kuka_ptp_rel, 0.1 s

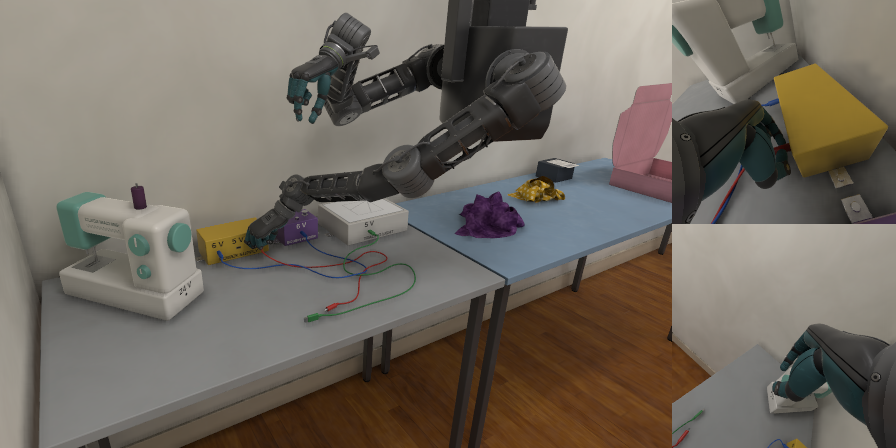R joints 67 0 -54 100 29 -91 41, 520 149 1259, 21 13 -97, 84 49 25, 10, tips 15 29 124, 15 65 126, 7 43 74, -10 40 66. L joints 48 -8 -74 44 6 -55 99, 627 -99 828, 12 -27 -95, -92 -39 0, 0, tips 14 -36 106, 18 -56 109, 7 -45 63, -10 -44 56. Torso joints 457. Base. Camera 691 1137 1443, -22 -89 -40, -97 23 1

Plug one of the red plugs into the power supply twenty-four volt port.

R: PTP_REL {A1 -0.19, A2 0.03, A3 -0.16, A4 0.04, A5 -0.16, A6 0.17, A7 0.09}
R: GRIP(10.4)
L: PTP_REL {A1 0.22, A2 1.44, A3 -1.73, A4 1.14, A5 0.91, A6 1.15, A7 0.51}
SET_torso({t1 1.9})
SET_base({forward 0.0, left 0.0, turn_left -0.04})
